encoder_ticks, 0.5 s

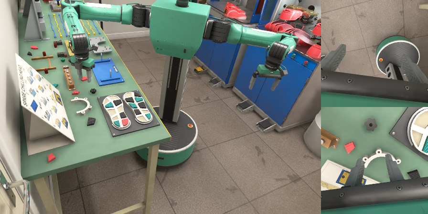R joints 98 66 -100 107 92 -86 -133, 545 -381 990, 0 1 -100, 11 99 1, 43. L joints 105 103 -92 125 -86 102 -141, 345 526 1053, 0 0 -100, 29 -96 0, 110. Torso joints 641. Base. Camera 1475 224 1700, -76 -15 -63, -27 96 9
3162,2800,909,3266,3100,1070,534,43,3238,3221,1006,3468,1075,3211,447,110,641,0,0,2048

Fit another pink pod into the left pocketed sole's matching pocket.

3129,2870,917,3213,3081,1082,321,43,3238,3220,1006,3467,1076,3213,448,110,641,0,0,2048
